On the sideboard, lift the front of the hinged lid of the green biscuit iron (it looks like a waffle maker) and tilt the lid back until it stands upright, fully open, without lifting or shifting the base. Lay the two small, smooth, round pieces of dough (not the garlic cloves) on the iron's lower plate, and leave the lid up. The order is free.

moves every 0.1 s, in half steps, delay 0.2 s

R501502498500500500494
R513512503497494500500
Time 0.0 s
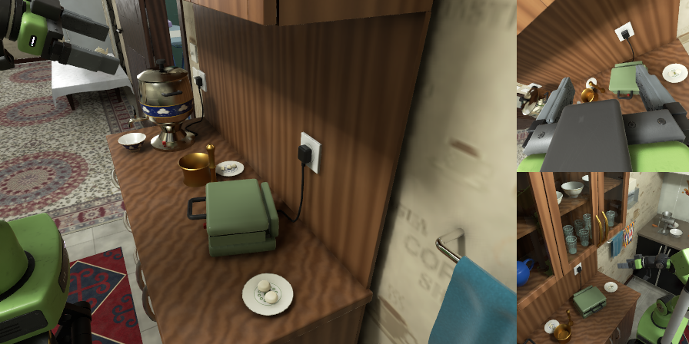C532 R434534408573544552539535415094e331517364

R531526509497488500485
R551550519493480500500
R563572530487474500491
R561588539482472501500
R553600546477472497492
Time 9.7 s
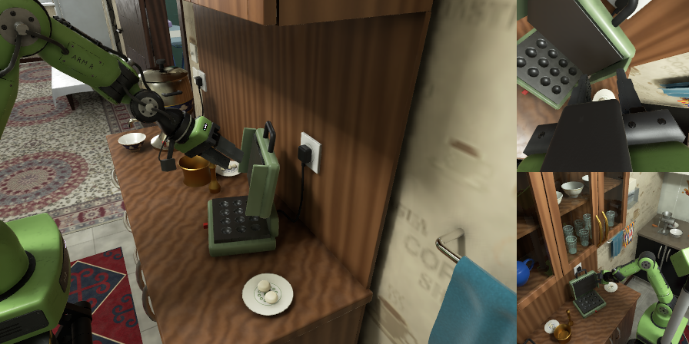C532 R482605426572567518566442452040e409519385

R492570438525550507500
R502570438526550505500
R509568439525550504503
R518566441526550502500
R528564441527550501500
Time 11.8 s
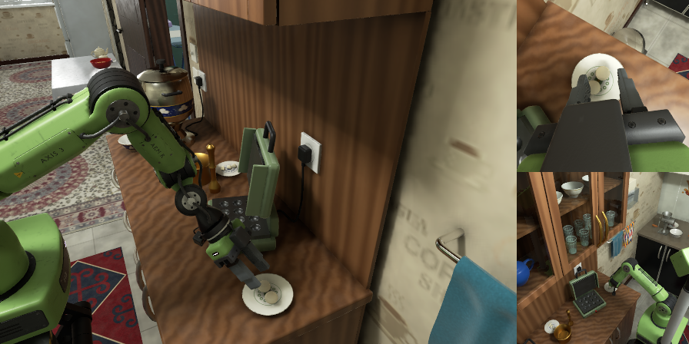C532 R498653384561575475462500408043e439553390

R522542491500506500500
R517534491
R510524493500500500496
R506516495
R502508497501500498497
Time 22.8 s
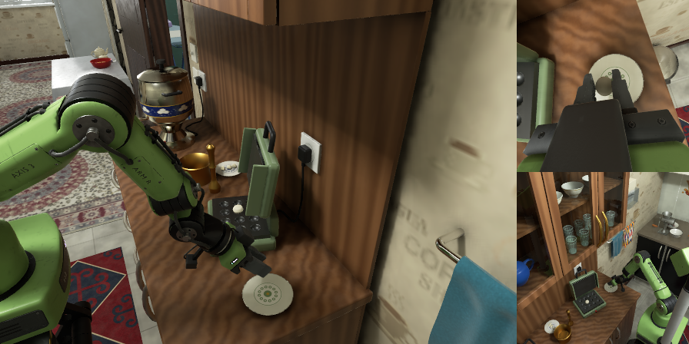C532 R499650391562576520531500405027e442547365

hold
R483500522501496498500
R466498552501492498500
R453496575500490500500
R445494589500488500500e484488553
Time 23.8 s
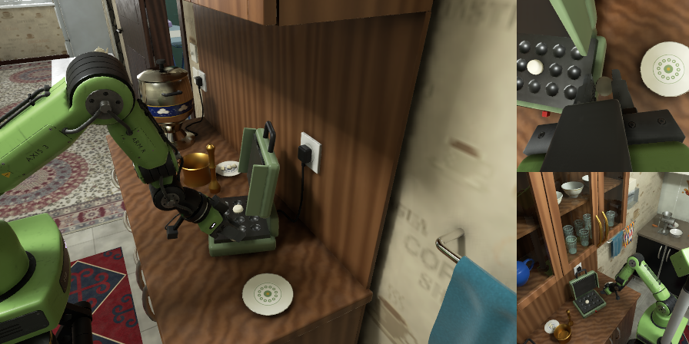C532 R483648419559575529544500410027e437544380

R470508588500488500500
R484524563500490500500
R495538539
R501538516500498500500
R503528502500500500515
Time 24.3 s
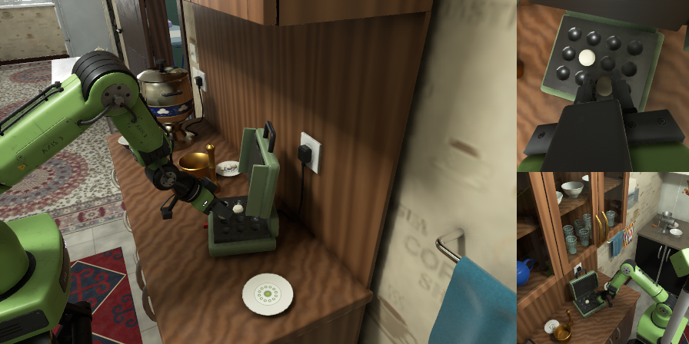C532 R474651442555576535554500416027e433547396

R501514498
hold
hold
hold
hold
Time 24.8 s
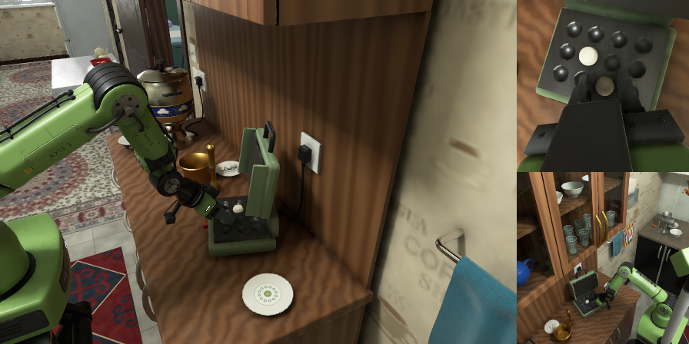C532 R475655443555576535554500416043e434552399

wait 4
R501500496
hold
hold
hold
R489476491
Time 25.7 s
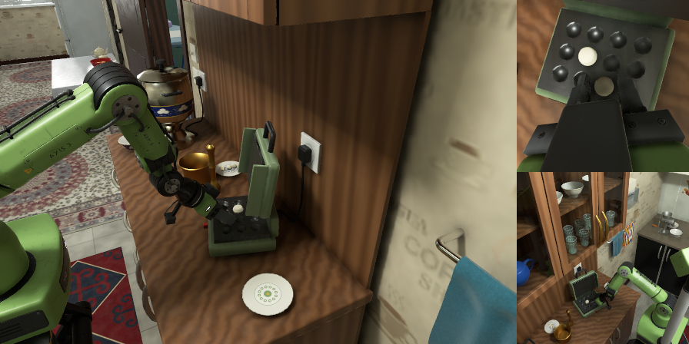C532 R475655443555576535554500416042e434552399

R477448485
R462428474
R448422466
R445424463
R447434464
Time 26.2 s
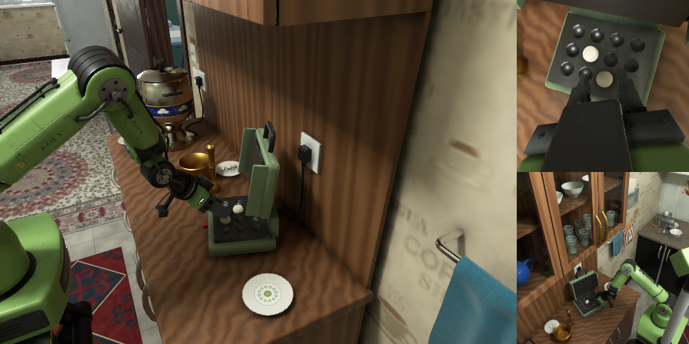C532 R471646440555576535554500416042e430543396

R456448469
R464460475
R476474482
R484484488
R492492494
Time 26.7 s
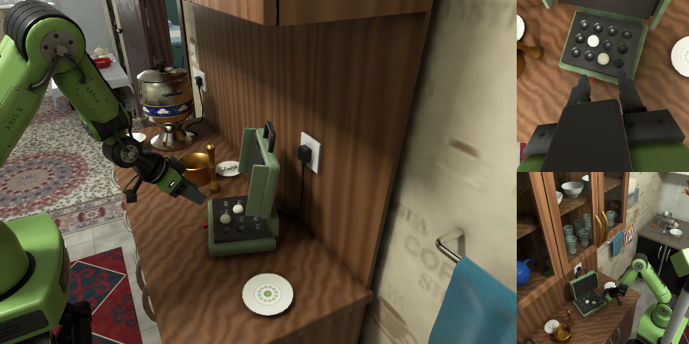C532 R458629432555576536554500416042e416525390

hold
hold
hold
hold
hold
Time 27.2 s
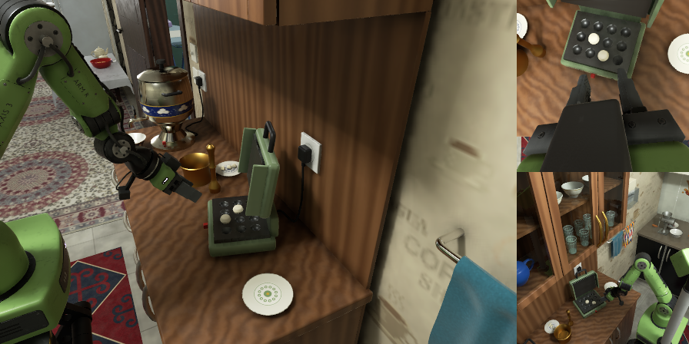C532 R456626430555576535554500416042e413523388

hold
hold
hold
hold
hold
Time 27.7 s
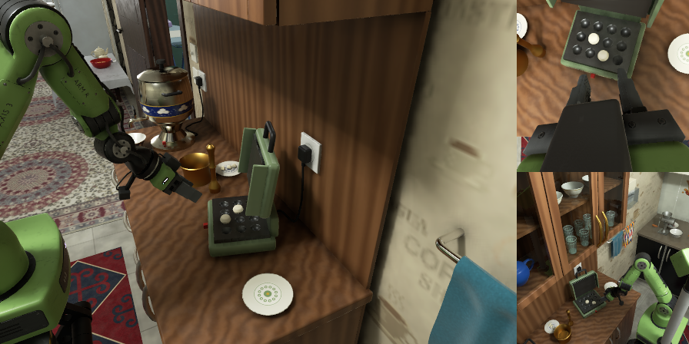C532 R456626430555576535554500416042e413523388

done
